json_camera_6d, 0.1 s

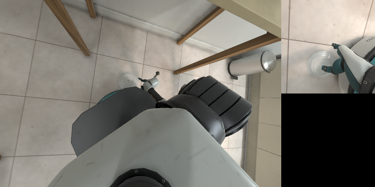R -6 -128 905, -75 -41 52, 35 42 84, 96, tips 20 28 125, 26 138 103, 4 139 114, -17 142 101, -34 115 94. Base. Head -35 65. Camera 1015, 27 -2 -96
{"arm": {"position": [-0.006, -0.128, 0.905], "rotation": [0.560, -0.811, 0.171, 0.349, 0.418, 0.839], "gripper": 0.096, "thumb": [0.020, 0.028, 0.125], "index": [0.026, 0.138, 0.103], "middle": [0.004, 0.139, 0.114], "ring": [-0.017, 0.142, 0.101], "little": [-0.034, 0.115, 0.094]}, "base": [0.000, 0.000, 0.000], "head": [-0.610, 1.133]}

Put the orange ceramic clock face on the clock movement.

{"arm": {"position": [-0.006, -0.128, 0.905], "rotation": [0.560, -0.811, 0.172, 0.350, 0.419, 0.838], "gripper": 0.095, "thumb": [0.020, 0.028, 0.125], "index": [0.026, 0.141, 0.099], "middle": [0.004, 0.140, 0.114], "ring": [-0.017, 0.141, 0.101], "little": [-0.035, 0.118, 0.091]}, "base": [0.000, 0.001, 0.008], "head": [-0.607, 1.131]}
